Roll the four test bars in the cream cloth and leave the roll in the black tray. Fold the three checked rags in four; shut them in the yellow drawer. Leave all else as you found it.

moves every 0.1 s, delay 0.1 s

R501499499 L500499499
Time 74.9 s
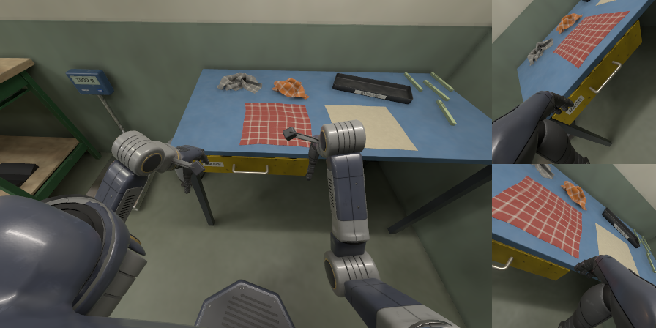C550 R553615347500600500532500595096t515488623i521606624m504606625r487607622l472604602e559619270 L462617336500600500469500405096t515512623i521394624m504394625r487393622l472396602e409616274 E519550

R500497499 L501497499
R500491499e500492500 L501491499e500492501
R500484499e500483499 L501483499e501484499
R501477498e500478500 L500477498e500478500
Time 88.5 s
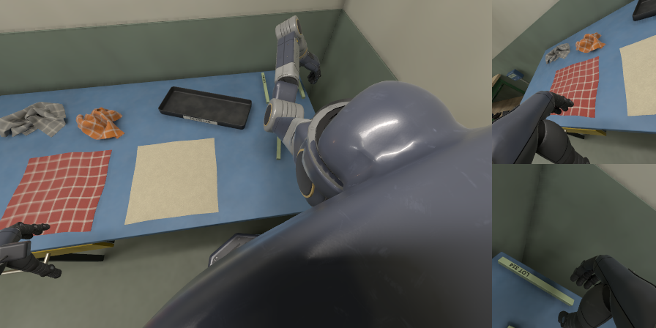C562 R560632425498599512599500514051t515513624i521579625m504579625r488580622l473582609e526599338 L391613256500600500565500424096t515512623i521394624m504394625r487393622l472396602e416613178 E460562

hold
hold
R500502499 L501502499
R500508499e503507501 L500508499e499508501
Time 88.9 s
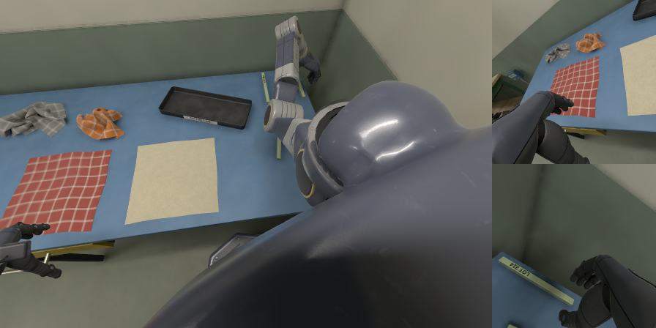C562 R560632425498599512599500514050t515515625i521579625m504580625r488580622l473582609e526599338 L391613256500600500565500424096t515512623i521394624m504394625r487393622l472396602e416613178 E460562

R500514499e503514501 L500514499e497514501
R501515499e501516501 L500515499e497516500
R500508499e500510501 L500510499e498511500
hold
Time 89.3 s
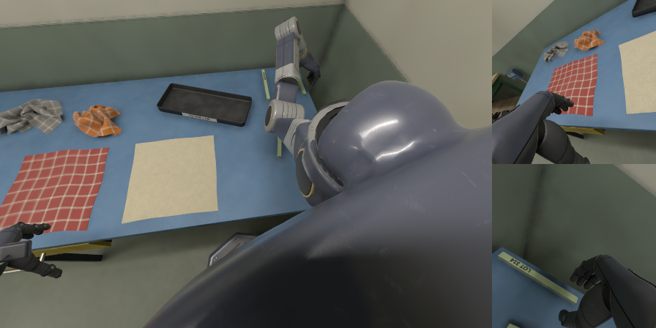C562 R560633425498599512599500514050t515515625i521579625m504580625r488580622l473582609e527599338 L391613256500600500565500424096t515512623i521394624m504394625r487393622l472396602e416613178 E460562

hold
R501499499
hold
hold
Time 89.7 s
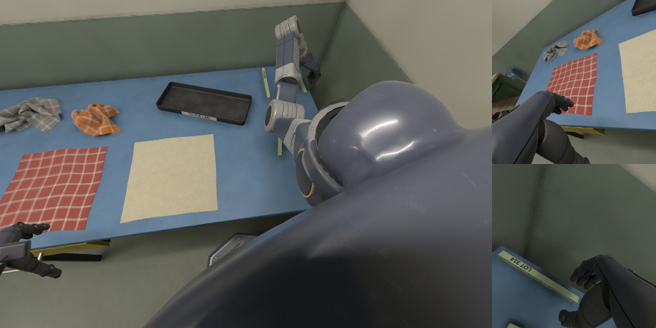C562 R560632425498599512599500514050t515515625i521579625m504580625r488580622l473582609e527599338 L391613256500600500565500424096t515512623i521394624m504394625r487393622l472396602e416613178 E460562

R504504506500501500500t500501500i500499500r500496500l500497500
R507507513t500508499i500496500m500498500r500494500l500494500
R508508514501501500500t500503500i500497500m500497500r500497500l500497500
R507508512501502500500t500505500i500495500m500495500r500495500l500495500
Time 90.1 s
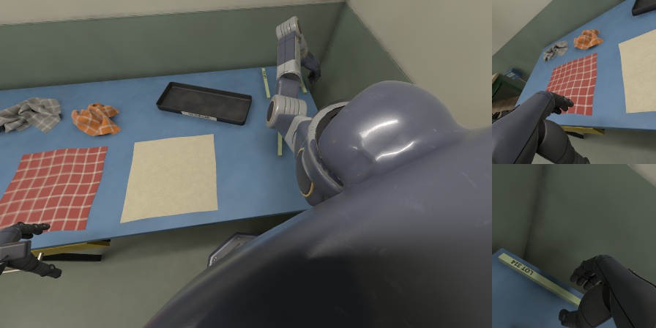C562 R562634428498599512599500513047t515517625i521578625m504579625r488577622l473579609e528596341 L391613256500600500565500424096t515512623i521394624m504394625r487393622l472396602e416613178 E460562

R505507509501502500500t500503500i500495500m500495500r500495500l500495500
R503506505t500504500i500495500m500495500
R502507502t500504500i500496500m500495500r500497500
R501507499t500506499i500497499m500498499l500499500
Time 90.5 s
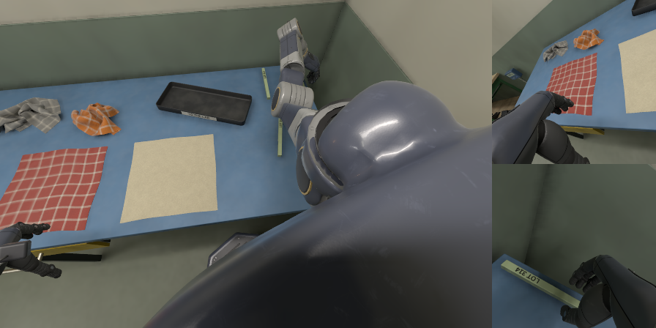C562 R564638433499599513599500511036t515522624i521571625m504573625r488571622l472573609e531590344 L391613256500600500565500424096t515512623i521394624m504394625r487393622l472396602e416613178 E460562

R500506499t501515496i500492498m500496499
R500506498t500503500i500498500m500499500
R500505498t500506499i500496500m500497500
R500506499t499492502i500504501m500500501
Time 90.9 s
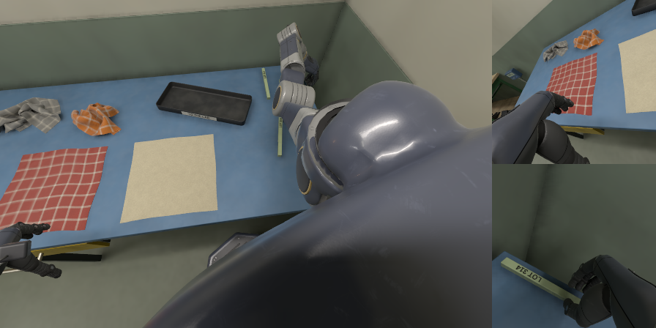C562 R564641433499599513599500511020t516532622i521565624m504569625r488570622l472572609e531589344 L391613256500600500565500424096t515512623i521394624m504394625r487393622l472396602e416613178 E460562

R500506499
R500504498
R500502498
hold
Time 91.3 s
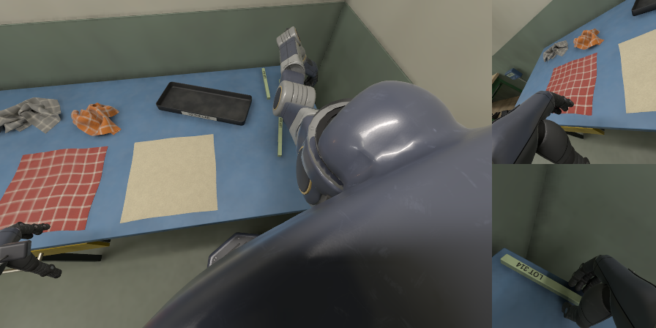C562 R564644433499599513599500511028t515525624i521569625m504569625r488570622l472572609e532590344 L391613256500600500565500424096t515512623i521394624m504394625r487393622l472396602e416613178 E460562

hold
hold
Rm499501500
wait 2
R500500498t500505500i500496500m500495500r499495500l500495500
R500501498
Rt500505500i500496500m500495500r500495500l500495500
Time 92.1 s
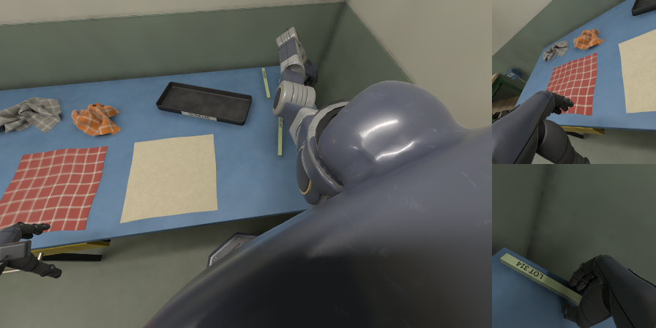C562 R564644433499599513599500511028t515525624i521568625m504568625r488569622l472571609e532590344 L391613256500600500565500424096t515512623i521394624m504394625r487393622l472396602e416613178 E460562

Rt500504500i500496500m500495500r500495500l500495500
Rt500504500i500496500m500495500r500495500l500495500
Rt500504500i500495500m500496500r500495500l500495500
Rt500504500i500495500m500496500r500495500l500494500
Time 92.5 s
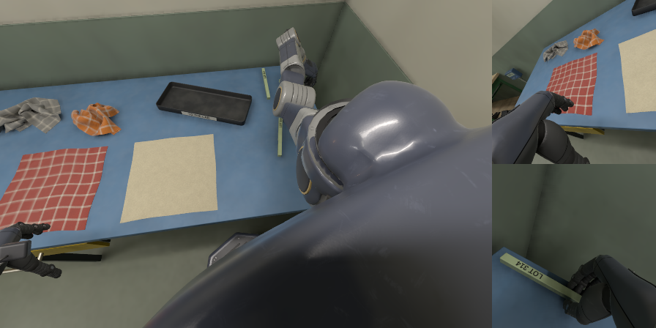C562 R564644433499599513599500511015t515532624i521562625m504561625r487562622l472564609e532590344 L391613256500600500565500424096t515512623i521394624m504394625r487393622l472396602e416613178 E460562

Rt499500500i500495500m500496500r500495500l500494500
Rt500502500i500499500m500501501r500499500
Rt501513496i500496498m500499499r500498499
Rt502524491i500491496m501497498r501497499
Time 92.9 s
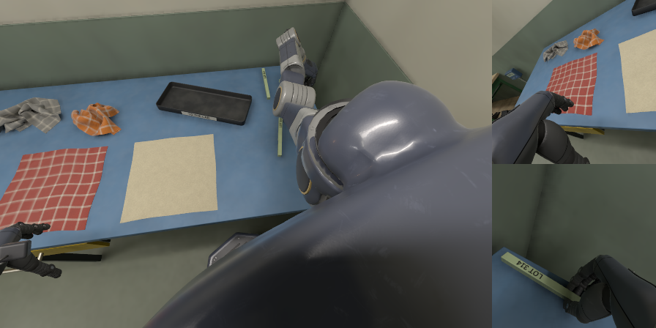C562 R564644433499599513599500511012t515532625i521558626m504558625r487557622l472557609e532590344 L391613256500600500565500424096t515512623i521394624m504394625r487393622l472396602e416613178 E460562

Rt503529487i500486494m501494497r501496498
Rt502527488i499485494
Rt502526489i499484494m500493498
hold
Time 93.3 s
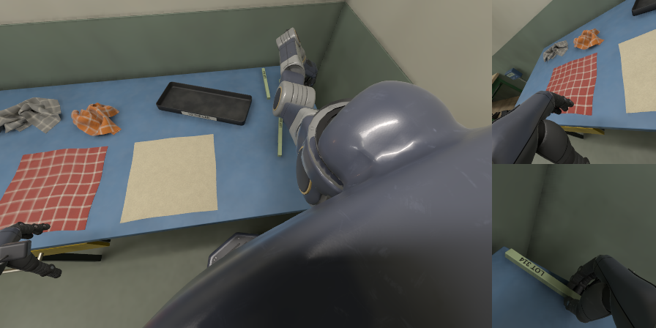C562 R564644433499599513599500511008t516536624i521559625m504559624r488557622l472556609e532590344 L391613256500600500565500424096t515512623i521394624m504394625r487393622l472396602e416613178 E460562

Rm500493497
hold
R500496498
R500492498
R500490498
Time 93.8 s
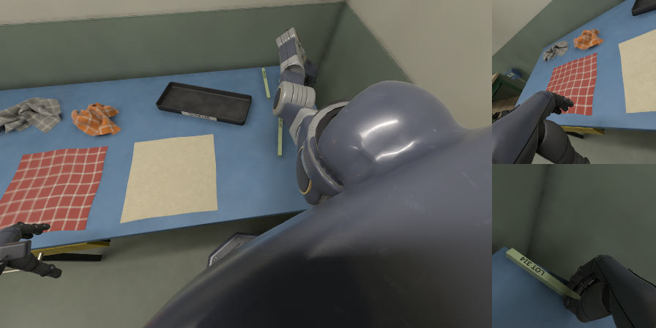C562 R564644433499599513599500511008t516536624i522559625m504558624r488557621l472556609e531590344 L391613256500600500565500424096t515512623i521394624m504394625r487393622l472396602e416613178 E460562

R499491497
R499492496
R499493495
R498496492500499500500
